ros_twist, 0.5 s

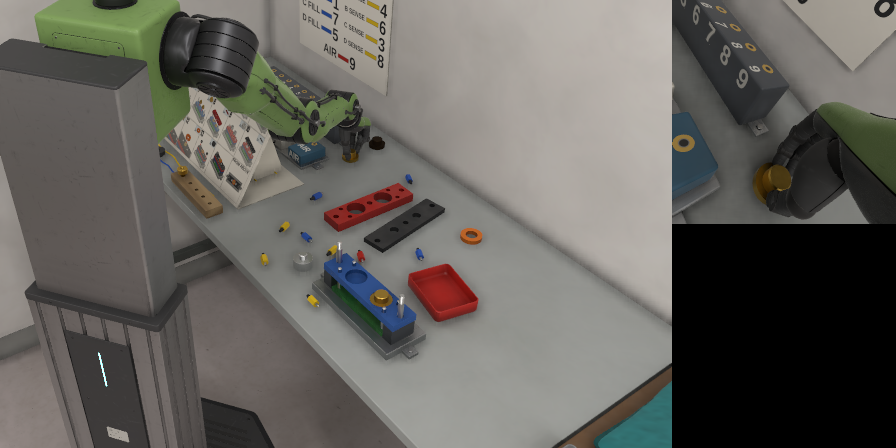R 694 -215 25, 3 -1 -100, 99 -12 3, 24, tips 15 27 125, 24 66 126, 6 65 125, -10 40 66. Base. Camera -972 -682 1085, 76 23 -60, 30 -95 2

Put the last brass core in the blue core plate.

twist: {linear: {x: 0.000, y: 0.000, z: 0.000}, angular: {x: -0.01, y: 0.00, z: 0.00}}
gripper: {position: 0.007}
thumb: {thumb_x: 0.002, thumb_y: 0.019, thumb_z: -0.005}
index: {index_x: -0.001, index_y: -0.009, index_z: -0.002}
middle: {middle_x: 0.000, middle_y: -0.008, middle_z: -0.002}
ring: {ring_x: 0.000, ring_y: 0.000, ring_z: -0.008}
cmd_vel: {linear: {x: 0.000, y: 0.000}, angular: {z: 0.000}}
